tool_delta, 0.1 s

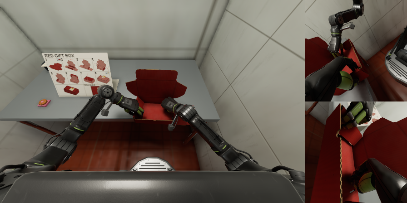R 97 580 374, 14 90 42, -78 -16 60, 0, tips 15 37 124, 23 48 124, 6 49 124, -10 43 56, -22 42 51. L -113 555 305, 4 100 0, -100 4 6, 27, tips 10 -41 123, 24 -83 125, 7 -83 125, -10 -43 54, -22 -42 51. Base. Head 0 54. Camera 1407, 0 80 59, 100 0 0

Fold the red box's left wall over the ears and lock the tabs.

R500500501501502500500t509529486i496487493m498484490r500500500l500500500 L482498500497500499486t501498499i500502500m500501500r500500500l500500500 B500500500
